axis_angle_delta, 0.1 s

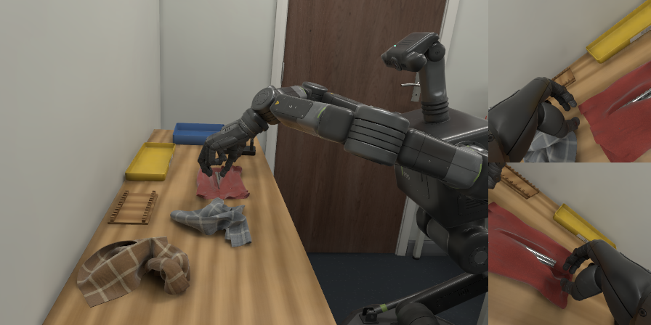R 641 -194 852, 10 3 -99, 99 -3 10, 14, tips 16 32 123, 23 62 125, 6 62 124, -10 40 65, -21 39 58. L 686 18 881, 11 -5 -99, -99 2 -11, 18, tips 15 -30 124, 24 -62 125, 6 -63 125, -10 -40 66, -21 -40 59. Base. Camera 710 984 1231, -9 -94 -32, -100 8 6

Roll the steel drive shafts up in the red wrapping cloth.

right position: -0.3 0.1 -0.9; rotation: -0.27 0.96 0.00 2.6; gripper: 1.7; thumb: -0.1 -0.3 0.1; index: 0.1 0.3 0.1; middle: 0.0 0.3 0.1; ring: 0.0 0.0 0.1; little: 0.0 0.0 0.1
left position: 0.2 0.1 0.1; rotation: 0.35 0.85 -0.39 1.3; gripper: 1.9; thumb: 0.0 0.0 0.0; index: 0.0 -0.1 0.0; middle: 0.0 -0.1 0.0; ring: 0.0 -0.1 0.0; little: 0.0 0.1 0.1
base: 0.0 0.0 0.0
